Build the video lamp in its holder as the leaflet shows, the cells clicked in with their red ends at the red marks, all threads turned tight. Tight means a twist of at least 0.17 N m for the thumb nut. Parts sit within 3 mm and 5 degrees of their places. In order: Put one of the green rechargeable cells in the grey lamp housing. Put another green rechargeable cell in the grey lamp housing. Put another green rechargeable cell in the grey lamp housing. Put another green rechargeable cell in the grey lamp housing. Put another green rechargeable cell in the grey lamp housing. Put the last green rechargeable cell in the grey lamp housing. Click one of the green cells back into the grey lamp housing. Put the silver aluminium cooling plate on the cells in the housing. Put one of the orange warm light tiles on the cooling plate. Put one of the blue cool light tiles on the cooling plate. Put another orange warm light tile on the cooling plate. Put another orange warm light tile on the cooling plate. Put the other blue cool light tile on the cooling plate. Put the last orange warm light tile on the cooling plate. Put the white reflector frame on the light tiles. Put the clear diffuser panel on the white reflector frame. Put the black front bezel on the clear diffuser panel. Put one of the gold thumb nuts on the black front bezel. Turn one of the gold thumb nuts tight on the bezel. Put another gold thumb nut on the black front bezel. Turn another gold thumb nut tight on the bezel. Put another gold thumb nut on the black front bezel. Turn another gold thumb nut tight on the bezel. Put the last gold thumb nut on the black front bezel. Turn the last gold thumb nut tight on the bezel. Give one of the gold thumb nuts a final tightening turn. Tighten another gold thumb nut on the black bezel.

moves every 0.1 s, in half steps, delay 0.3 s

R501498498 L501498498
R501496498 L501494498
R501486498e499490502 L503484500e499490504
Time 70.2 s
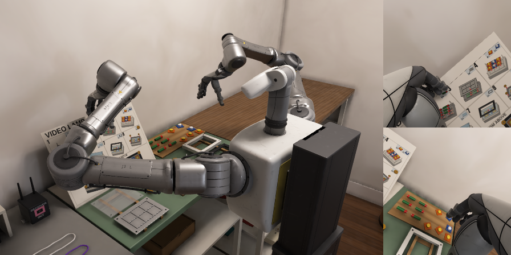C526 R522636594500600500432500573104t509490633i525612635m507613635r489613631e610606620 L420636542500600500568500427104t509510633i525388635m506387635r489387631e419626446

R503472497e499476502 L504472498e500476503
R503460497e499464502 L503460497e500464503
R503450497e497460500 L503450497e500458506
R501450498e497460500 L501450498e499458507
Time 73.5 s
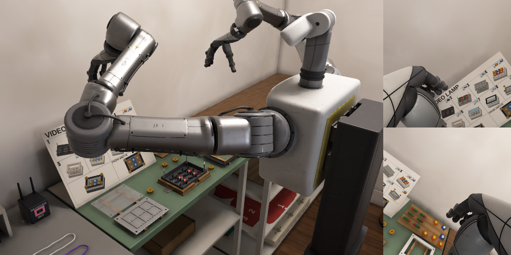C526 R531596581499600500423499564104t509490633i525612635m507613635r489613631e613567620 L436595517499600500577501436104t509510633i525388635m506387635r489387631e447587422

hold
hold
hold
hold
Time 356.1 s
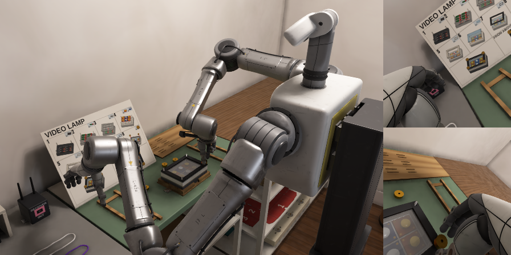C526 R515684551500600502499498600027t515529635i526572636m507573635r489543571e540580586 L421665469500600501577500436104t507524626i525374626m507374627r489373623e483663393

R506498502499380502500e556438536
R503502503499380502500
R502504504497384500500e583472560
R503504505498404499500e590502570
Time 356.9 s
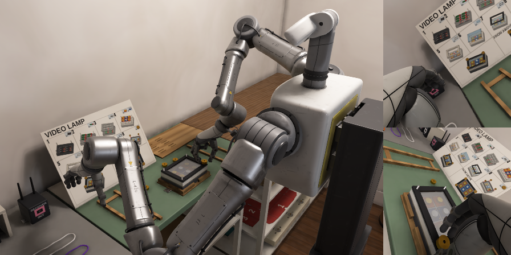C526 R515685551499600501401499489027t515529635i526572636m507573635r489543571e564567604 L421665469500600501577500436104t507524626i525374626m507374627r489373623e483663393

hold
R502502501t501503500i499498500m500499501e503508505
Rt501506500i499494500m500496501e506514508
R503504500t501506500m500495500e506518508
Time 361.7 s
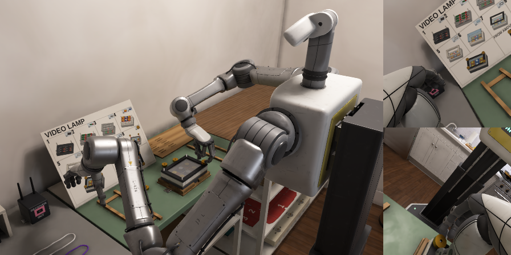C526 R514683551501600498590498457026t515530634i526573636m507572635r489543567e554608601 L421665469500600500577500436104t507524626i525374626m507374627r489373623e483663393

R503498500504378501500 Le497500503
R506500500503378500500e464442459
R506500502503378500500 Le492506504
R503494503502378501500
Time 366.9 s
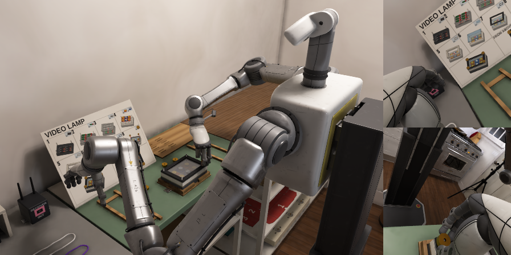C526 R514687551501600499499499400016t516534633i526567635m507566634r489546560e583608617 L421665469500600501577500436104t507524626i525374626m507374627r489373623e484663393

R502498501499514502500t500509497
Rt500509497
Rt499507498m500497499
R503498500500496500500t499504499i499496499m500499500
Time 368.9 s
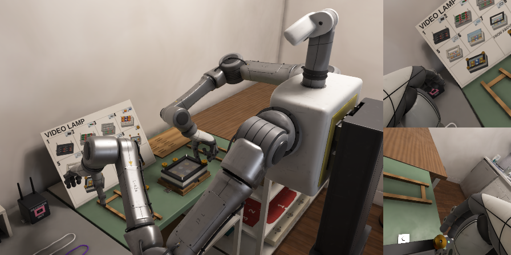C526 R514683551502600499590499544028t515528635i526573636m507572635r489544571e542597591 L421665469500600500577500436104t507524626i525374626m507374627r489373623e484663393

R504498501502378501500
R506498502502378501500
R506498502500380500500
R504498501500380500500
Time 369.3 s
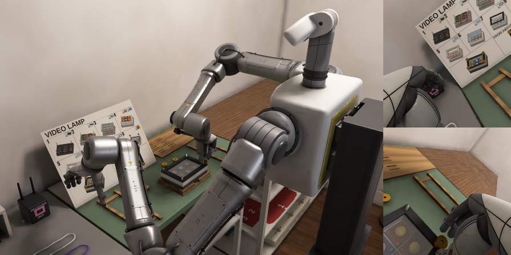C526 R515684551500600501521499598028t515528635i526573636m507573635r489544571e540585587 L421665469500600501577500436104t507524626i525374626m507374627r489373623e483663393

R504496501500380500500e544436529
R504498501500380500500
R503502503499380502500
R503506503497384500500e582476561
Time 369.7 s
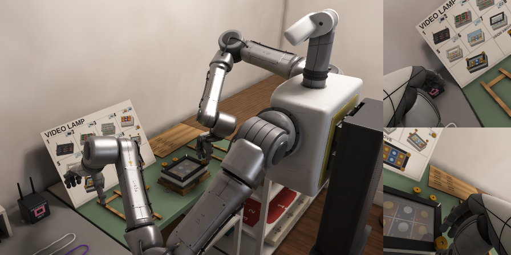C526 R515684551499600501437498577028t515528635i526573636m507573635r489544571e546572591 L421665469500600501577500436104t507524626i525374626m507374627r489373623e483663393

R505508504497404500500e582504564
R503506505499430502500e566516553
R503504503499462502500
hold
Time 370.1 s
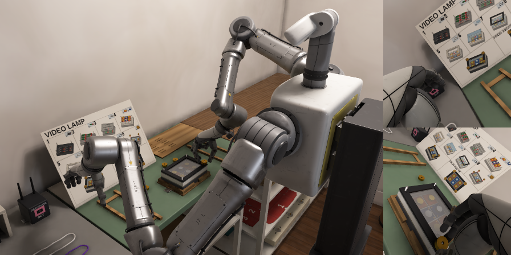C526 R515685551499600501400499502028t515528635i526573636m507573635r489544571e561566602 L421665469500600501577500436104t507524626i525374626m507374627r489373623e484663393

R501500498497500500500
hold
Rt501503500i500498500m500499500
R503500503t501506500i500495500m500496500e506508505
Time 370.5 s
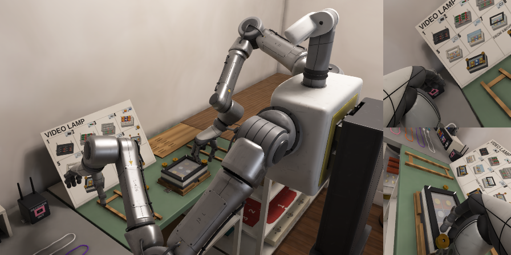C526 R515686552498600501402499478028t515528635i526573636m507573635r489544571e565567605 L421665469500600500577500436104t507524626i525374626m507374627r489373623e484663393

R502502501t501506500i500495500e508512509
Rt501505500i500494500m500496500e508514509
R503502500500504500500t500501499i499499499m500499500
R503502500499526502500t501508498i499497499m500498499r500500499e519548521
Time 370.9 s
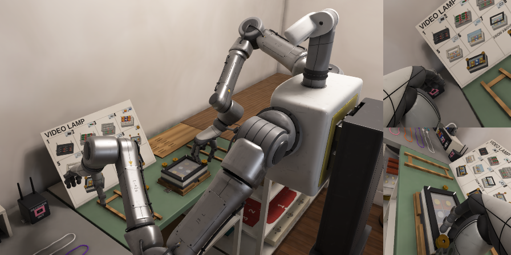C526 R515686552498600500402498478021t515532635i526570636m507570635r489544571e566569607 L421665470500600500577500436104t507524626i525374626m507374627r489373623e483663393

R501500498500552500500t501514496i499494498m500496498r500500497
R503500500500584500500t502519494i499492497m500494497
R503500497500608500500t501517494i498491497m500495498r500500497e449582483
R501500496500620500500t501517495r500500497e423578458
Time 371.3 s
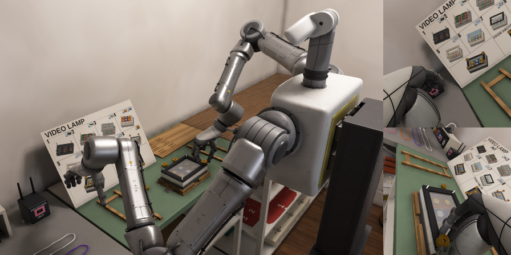C526 R515686552498600500400498491018t516533634i526568635m507567634r489544571e569577610 L421665469500600501577500436104t507524626i525374626m507374627r489373623e483663393

R498500496502622501500t501516495i498490497r500500497
R500498497503622500500t501517495r500501497
R500500497503622500500t501517494r500501497e426544435
R500500497503622500500t501518495r500501497e420490425
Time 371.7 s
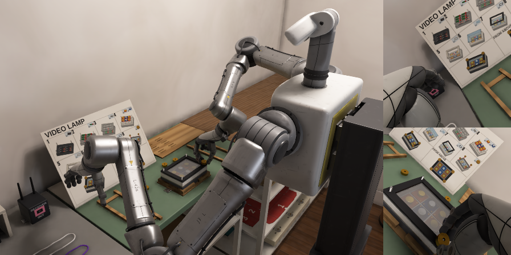C526 R515686552499600500423499564015t516535634i525567635m507565633r489544566e557593604 L421665469500600500577500436104t507524626i525374626m507374627r489373623e484663393

R498498499503622500500t501517494r500501497e428460427
R497498500503624500500t501517495e453476450
R499498502502622501500t501517495r500501498e478502476
R499498504500622500500t501517495r500501499
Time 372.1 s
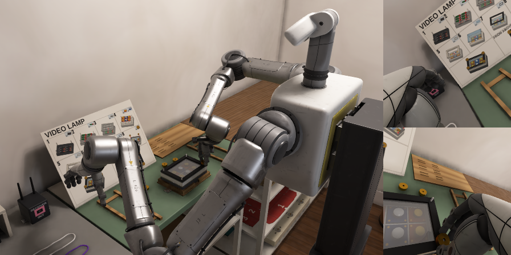C526 R515687551500600501501499600015t516535634i526567635m507565633r489545562e542595590 L421665469500600500577500436104t507524626i525374626m507374627r489373623e483663393

R499498504500622500500t501517495
R499500504500624500500t501517495
R499500504500624500500t501517495
R500500506499624502500t501516495
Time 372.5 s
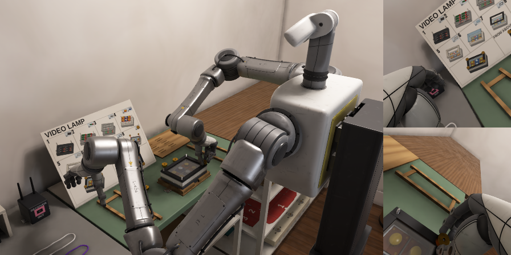C526 R515686551502600501579498562015t516535634i526567635m507566634r489546560e542599590 L421665469500600501577500436104t507524626i525374626m507374627r489373623e483663394

R500500506499622502500t501516495
R503498505500624500500t501516495
R503498505500624500500t501516495
R505500504499624502500t500516495
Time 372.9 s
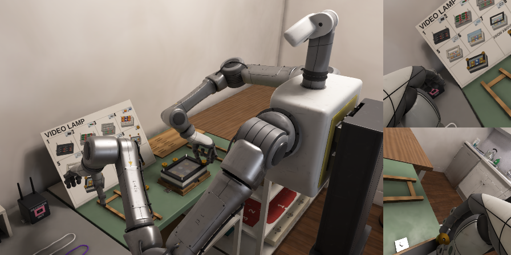C526 R514686551502600500597498477015t516535634i526568635m507566634r489547560e553609600 L421665469500600501577500436104t507524626i525374626m507374627r489373623e483663393

R505500504499624502500t500516495
R505498504499624502500t500516495
R506498502499618502500t500516495
R504498501499598502500t500516495
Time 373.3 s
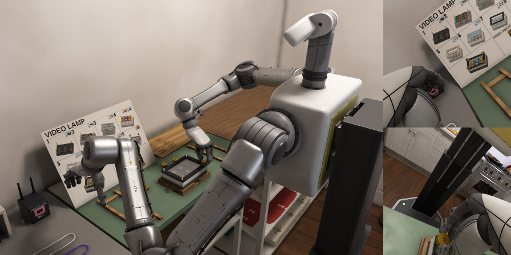C526 R514687552501600499542499409015t516535634i526568635m507566634r489547560e573613613 L421665470500600501577500436104t507524626i525374626m507374627r489373623e483663393

R506498500499572502500t500516495
R503498500497540503500t500516495
Rt500516495
R501498498499504502500t500516495
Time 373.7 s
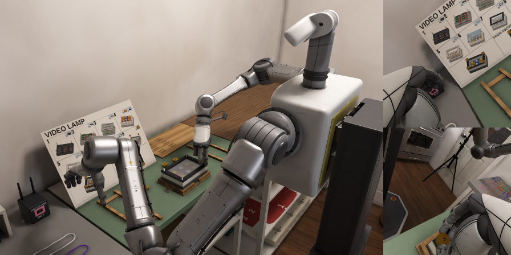C526 R514686552500600499468499405015t516535634i526568635m507566634r489547560e589609619 L422665469500600501577500436104t507524626i525374626m507374627r489373623e483663393

Rt500516495
Rt500516495
R503498500500496500500t500512496i499492498m500497499
R503496500500476500500t500504499i500497500m500499500
